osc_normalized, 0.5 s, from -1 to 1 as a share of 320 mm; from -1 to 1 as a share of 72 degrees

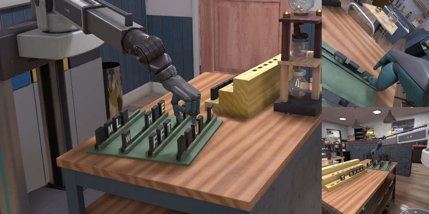R 739 -382 107, -5 0 -100, 100 6 -5, 9, tips 15 28 122, 15 67 123, 6 36 87, -8 31 78, -18 32 70. Camera 1322 -1745 664, -42 85 -33, 90 42 -5

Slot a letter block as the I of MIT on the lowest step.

[-0.001, 0.001, -0.016, 0.000, 0.000, 0.000, 0.80, 0.000, 0.000, 0.000, 0.000, 0.000, 0.000, 0.000, 0.000, 0.000, 0.000, 0.000, 0.000, 0.000, 0.000, 0.000]
